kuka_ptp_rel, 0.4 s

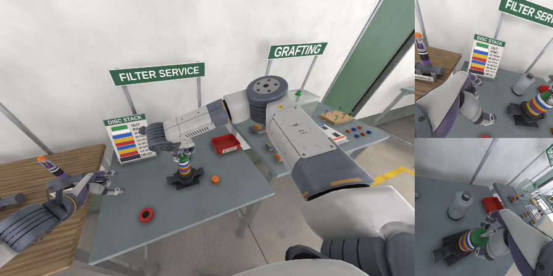R joints 101 14 -112 96 70 -94 132, 559 -67 181, 1 1 -100, 65 -76 0, 50, tips 15 14 125, 24 79 125, 7 79 125, -10 40 66, -22 39 60. L joints 26 70 -44 129 30 -38 106, 509 188 190, 25 -72 -64, -94 -33 0, 50, tips 15 -2 124, 15 -92 125, 6 -43 74, -10 -40 66, -22 -39 59. Torso joints 727. Base. Camera 129 -29 648, 71 -26 -65, -34 -94 0

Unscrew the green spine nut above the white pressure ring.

R: PTP_REL {A1 -3.16, A2 -8.70, A3 0.23, A4 -22.52, A5 20.61, A6 -11.82, A7 27.97}
R: GRIP(49.4)
L: PTP_REL {A1 -0.17, A2 -0.08, A3 -0.03, A4 -0.05, A5 -0.27, A6 0.08, A7 0.09}
SET_torso({t1 1.3})
